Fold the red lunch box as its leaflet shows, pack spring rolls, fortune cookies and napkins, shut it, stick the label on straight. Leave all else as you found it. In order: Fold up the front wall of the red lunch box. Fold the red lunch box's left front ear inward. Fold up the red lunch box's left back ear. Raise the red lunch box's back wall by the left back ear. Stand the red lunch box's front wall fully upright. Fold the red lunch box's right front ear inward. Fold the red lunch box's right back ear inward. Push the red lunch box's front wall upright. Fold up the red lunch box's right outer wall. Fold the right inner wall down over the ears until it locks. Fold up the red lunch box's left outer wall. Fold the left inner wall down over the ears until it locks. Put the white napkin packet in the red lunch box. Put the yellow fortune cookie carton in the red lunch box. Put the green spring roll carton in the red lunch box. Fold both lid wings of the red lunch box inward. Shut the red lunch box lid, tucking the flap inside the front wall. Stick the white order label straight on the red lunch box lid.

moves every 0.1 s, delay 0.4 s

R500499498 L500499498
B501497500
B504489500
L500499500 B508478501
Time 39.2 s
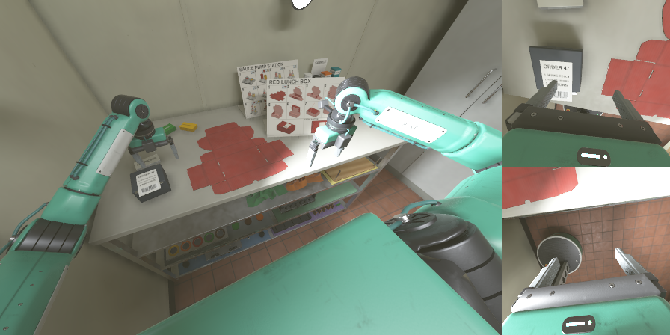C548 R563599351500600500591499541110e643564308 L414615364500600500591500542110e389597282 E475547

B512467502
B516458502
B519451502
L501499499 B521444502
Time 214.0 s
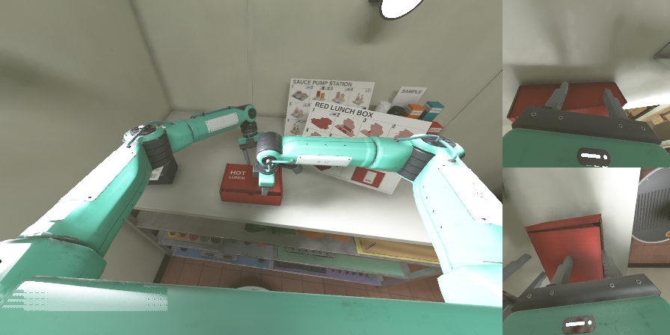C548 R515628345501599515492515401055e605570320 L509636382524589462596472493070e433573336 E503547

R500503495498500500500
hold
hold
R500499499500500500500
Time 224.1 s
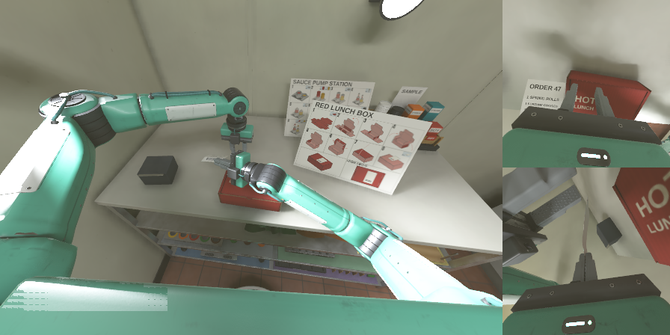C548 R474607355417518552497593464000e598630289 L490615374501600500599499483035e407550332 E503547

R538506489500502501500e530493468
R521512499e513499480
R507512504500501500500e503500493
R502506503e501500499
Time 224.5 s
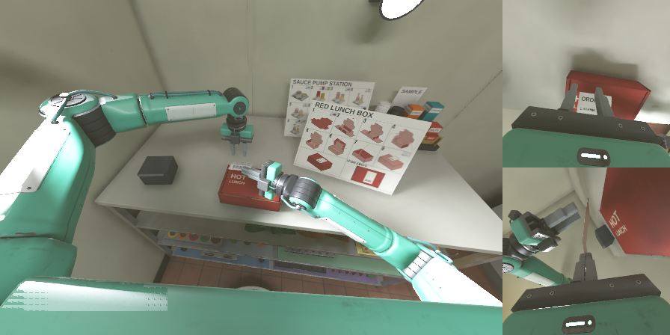C548 R498608347420517557495593465000e620627273 L490616375501600500599499483035e407550332 E503547

hold
R499499499
hold
R500502498
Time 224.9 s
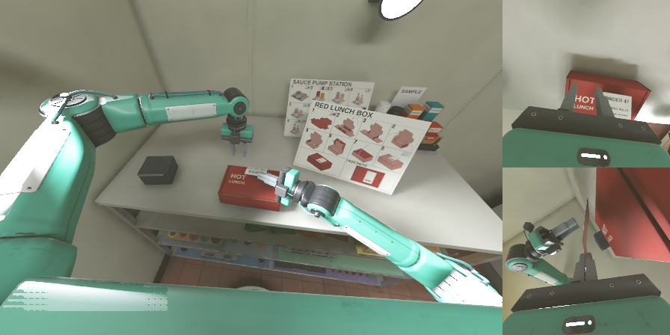C548 R510612345421516559493593465000e628625263 L490615375501600500599499483035e407550332 E503547

R501507496500499500500
R500509495498499500500
R499509495494499501500
R499509495491500501500
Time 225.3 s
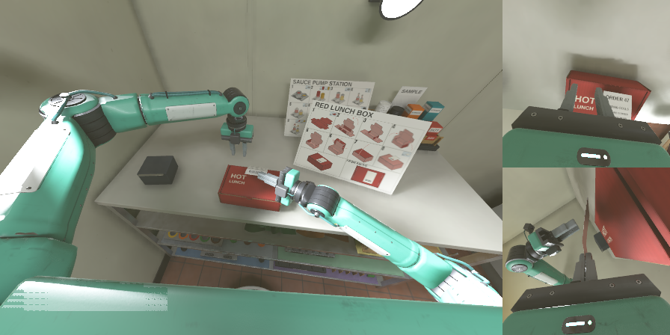C548 R510613345421516559493593465000e628626263 L490615375501600500599499483035e407550332 E503547

R499509494491500501500
R498509494492500501500 L504500496
R499509495493500501500 L513503490
R499508497492500502500 L524507482
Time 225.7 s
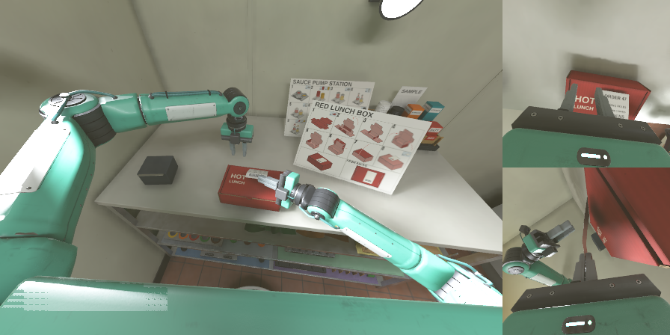C548 R510616344420518557493592461000e629625262 L490615375501600500599499483035e407550332 E503547

R500507498489500502500 L535510475e524502507
R500504499488500502500 L538513474
R500502499491500501500 L533516477500501501500
R499502499495500500500 L522520483500501500500
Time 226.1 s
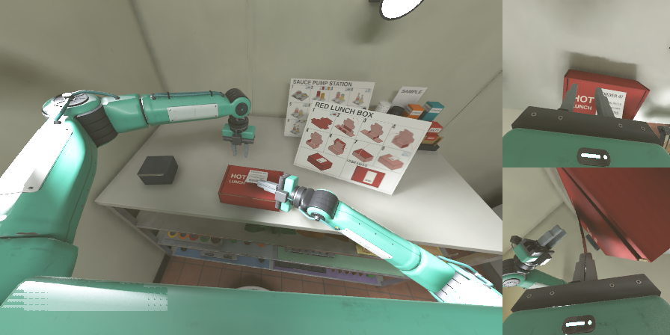C548 R510621342420524555491586450000e629625261 L492616373501600500599499483035e409551332 E503547

R499500499498500500500 L509520492
L500518497
L498513499
L499509499
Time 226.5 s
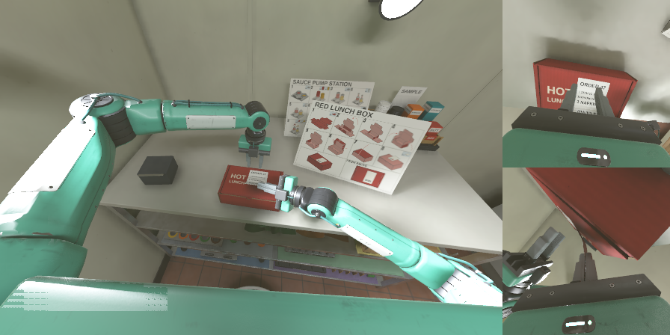C548 R510623342419530551489577437000e629624263 L507622363500600500598500482035e419553335 E503547

hold
hold
hold
R499498497500499500514
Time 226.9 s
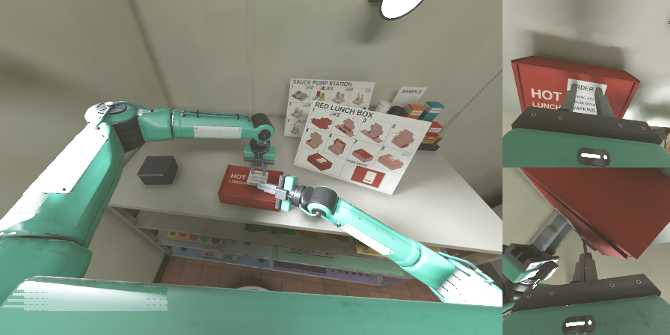C548 R510623342419530550488576436000e630624263 L509630361500600500598500482035e421557336 E503547

R500496495
R504494492
R509493488
R513492486
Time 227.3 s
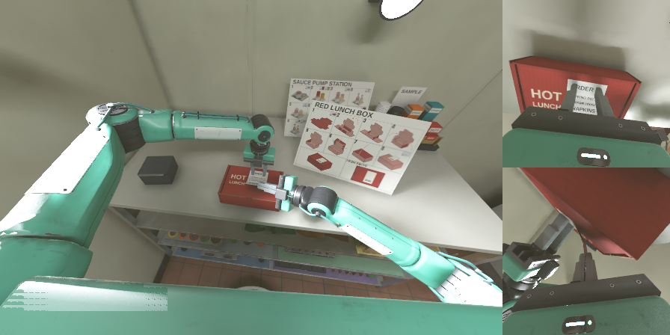C548 R510623342419530550489576436002e630624264 L509630361500600500598500482035e421558336 E503547

R516492485 L500501499
R524492487 L500495499
R534491489e534462484 L499489497
R542491490500500500500e540448482 L498488489
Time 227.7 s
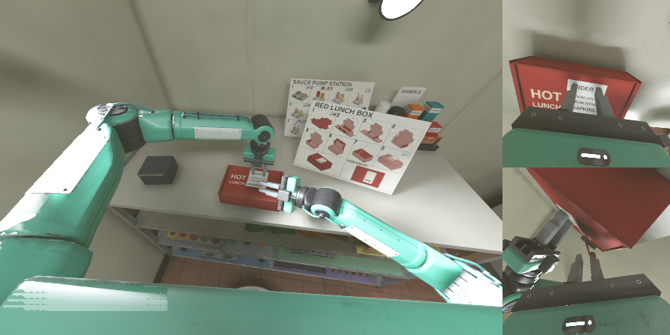C548 R513621338419530550489576436014e634621260 L509631361500600500598500482035e421558336 E503547

R544491491e539439482 L496492481
R539492493e531442484 L496500483
R535493495e523448485 L496506490
R530495497e515464484 L497510494
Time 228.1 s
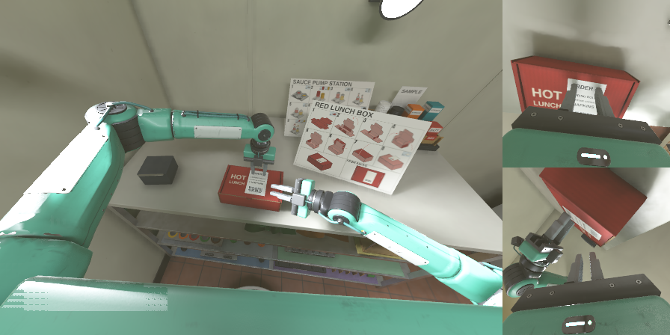C548 R522618333419530550489576436014e643612254 L509629361500600500598500482035e421557336 E503547

R523495498e508481484 L499510497
R514496497 L499504498
L499493499
L498488494
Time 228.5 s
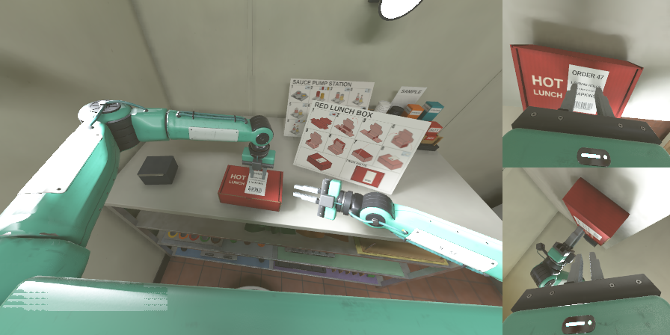C548 R541615331419530550489576436014e657587246 L508628355500600500598500482035e418556336 E503547

L496488485e496491499
L496496482
L497504485
L498510491
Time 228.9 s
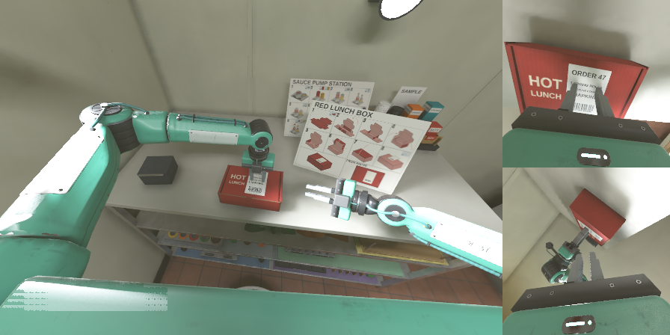C548 R548613330419530550489576436014e660581241 L508630354500600500598500482035e418557335 E503547

L498512496
L498505498
L499493499
R499499499 L498488494
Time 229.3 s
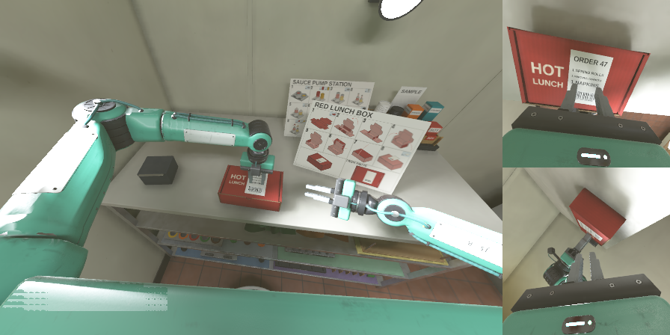C548 R548613330419530550489576436014e660581241 L507629348500600500598500482035e416556335 E503547

L496487485
L496495481
L497504485
L498511491
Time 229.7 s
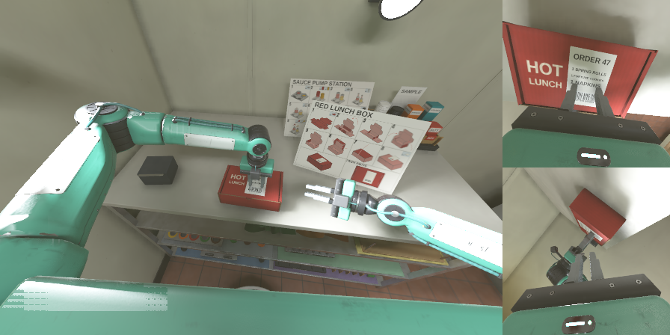C548 R548613330419530550489576436014e660581241 L507630347500600500598500482035e416557335 E503547

L499513496
L499509498e504502501
L499503499e503498501
Le501502500
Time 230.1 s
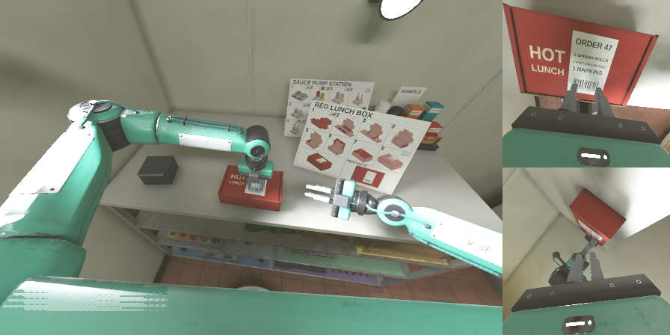C548 R548613330419530550489576436014e660581241 L506628341500600500598500482035e414556335 E503547

hold
hold
hold
hold
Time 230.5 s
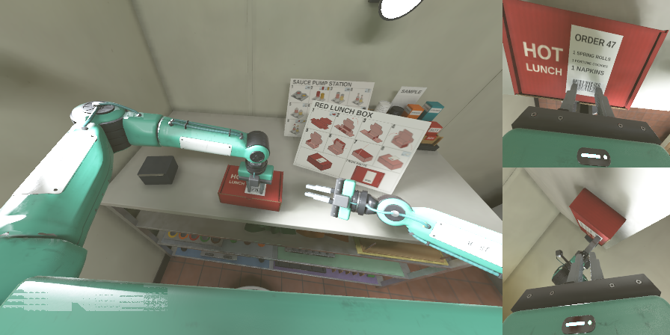C548 R548613330419530550489576436014e660581241 L506631341500600500598500482035e415556335 E503547

R498500500
R497500500
hold
R499499499
hold
R500499499500500500540 L499502499
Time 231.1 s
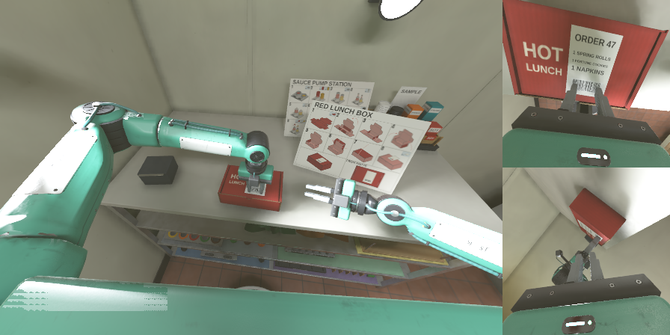C548 R548614330419530550489576436014e660582242 L506631341500600500598500482035e415557335 E503547

R506495498500500500540 L499495499
R514492497500500500539 L498486500
R516491495 L494477502
R514491495 L488473506
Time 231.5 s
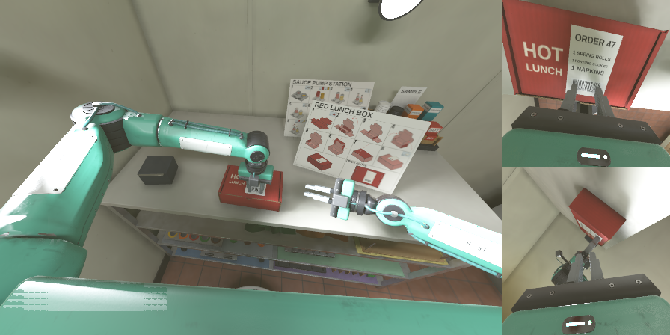C548 R548614330419530550489576436021e660581241 L506631341500600500598500482035e415557335 E503547

R507494497 L477476515
R501498499 L467482523
L462485526e471492489
L462485526e474492489
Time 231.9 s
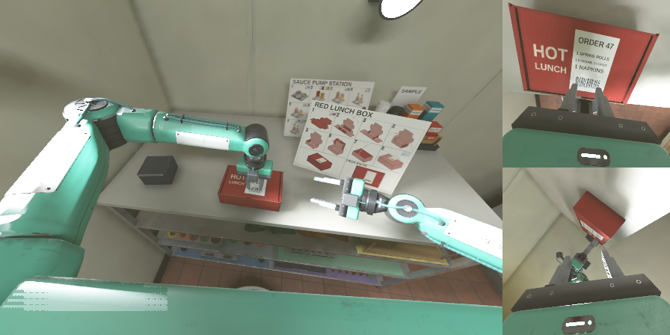C548 R554610329419530550489576436060e661576235 L503623342500600500598500482035e411552334 E503547

L464485524e476494489
L468487522e480494490
L475490517
L482493512
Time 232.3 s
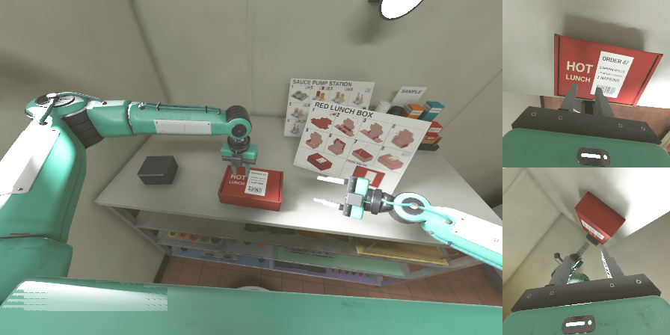C548 R555610329419530550489576436060e662576234 L490617352501600500598499482035e402550330 E503547

L491496505
L496498501
hold
hold
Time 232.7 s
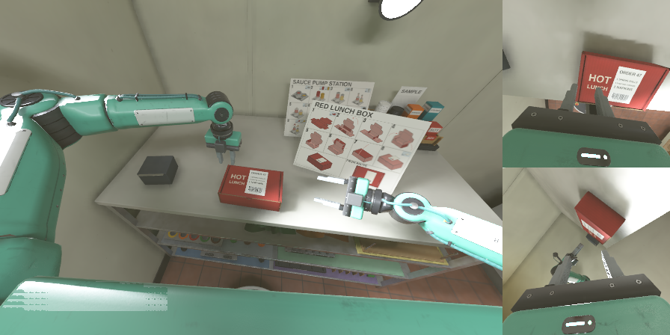C548 R555610329419530550489576436060e662576235 L478612361501600500598499482035e393547326 E503547

hold
hold
L499500499
L498500499
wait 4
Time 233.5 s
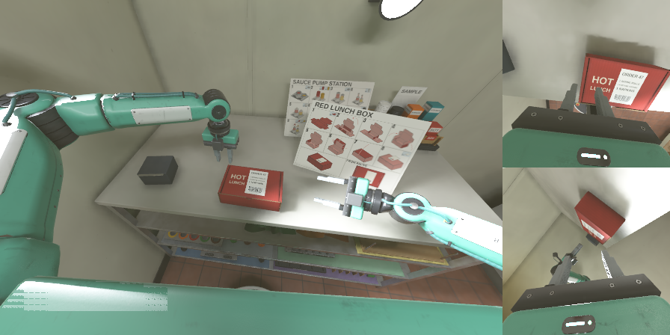C548 R555610329419530550489576436060e662576235 L477611362500600500598500482035e391547325 E503547

hold
hold
hold
hold
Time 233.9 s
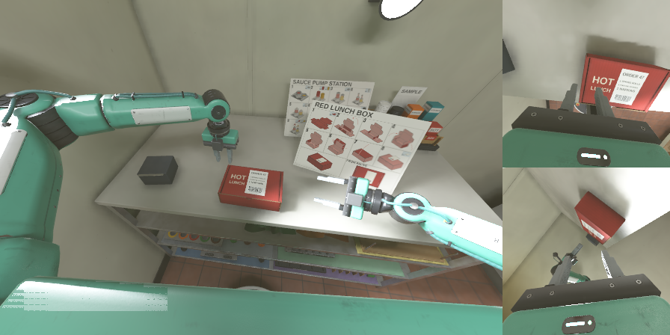C548 R555610329419530550489576436060e662576235 L477611362500600500598500482035e391547325 E503547

hold
hold
hold
hold
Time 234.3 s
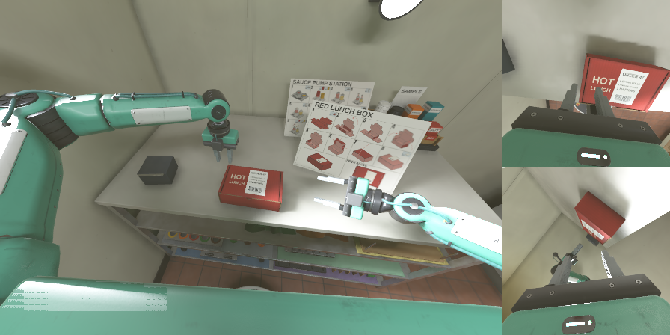C548 R555610329419530550489576436060e662576235 L477611362500600500598500482035e391547325 E503547

done
